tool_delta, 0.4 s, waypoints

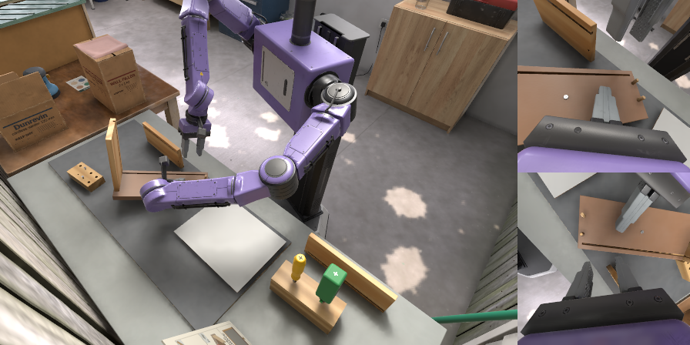R -203 741 765, -19 96 -19, -85 -26 -46, 42. L -233 801 677, 9 63 77, 99 1 -12, 0. Base. Camera 1624, 3 74 67, 100 -4 0

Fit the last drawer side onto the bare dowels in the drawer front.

R482513502508468481503 L494500503500499499500 B500500500
